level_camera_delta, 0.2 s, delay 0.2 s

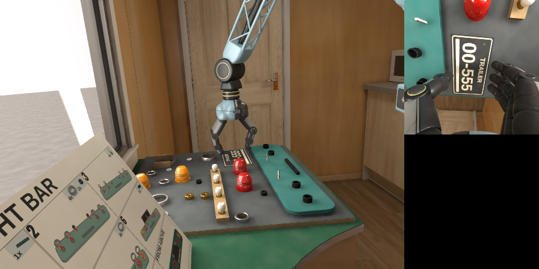R 91 321 1002, -1 100 0, -100 -1 -5, 81, tips 0 -54 175, 30 51 178, 0 51 178, -30 51 178. Base. Camera 381, -2 26 97, 100 9 0

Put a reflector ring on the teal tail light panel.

R496459447501475500518t500492500i500509500m500509500r500509500 B500500500
